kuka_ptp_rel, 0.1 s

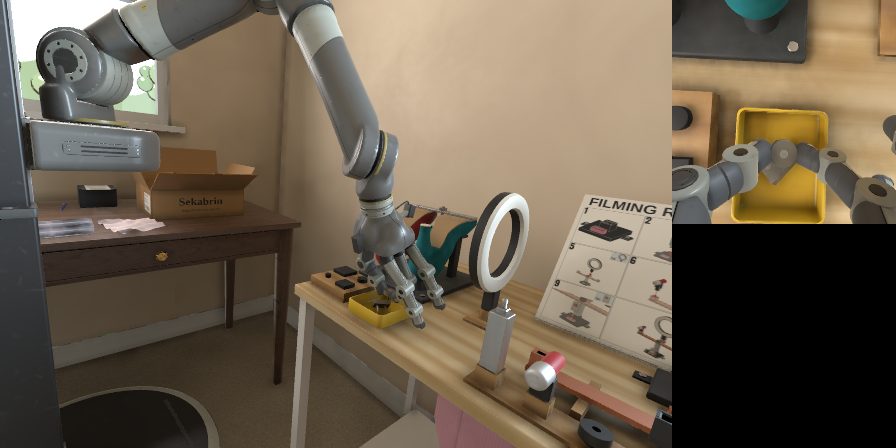R joints 39 55 -23 99 60 41 -29, 459 -473 50, 34 -3 -94, -8 -100 0, 16, tips 0 -21 175, 30 94 176, 0 18 177, -30 94 176. Torso joints 779. Base. Camera -63 -826 312, 69 69 -22, 72 -69 8

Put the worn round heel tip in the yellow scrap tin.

PTP_REL {A1 0.07, A2 0.09, A3 0.12, A4 0.02, A5 0.18, A6 -0.14, A7 -0.14}
GRIP(1.3)
SET_thumb({thumb_x 0.0, thumb_y -18.0, thumb_z 9.0})
SET_middle({middle_x 0.0, middle_y 25.0, middle_z 18.0})
